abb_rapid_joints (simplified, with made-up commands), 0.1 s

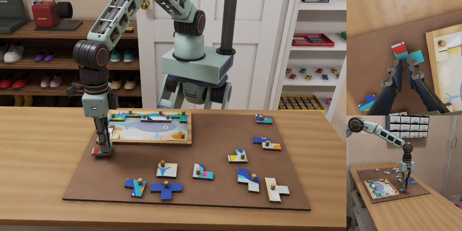R joints 1 50 1 67 -1 62 66, 655 1 57, 0 0 -100, -91 -42 0, 10. Torso joints 309. Base. Camera 1217 507 618, -76 -37 -54, -44 90 0
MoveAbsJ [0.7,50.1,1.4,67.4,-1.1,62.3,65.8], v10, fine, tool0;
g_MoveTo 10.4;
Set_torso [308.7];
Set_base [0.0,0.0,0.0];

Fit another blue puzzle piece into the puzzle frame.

MoveAbsJ [1.5,47.3,2.2,68.8,-1.8,63.7,61.9], v150, fine, tool0;
g_MoveTo 0.4;
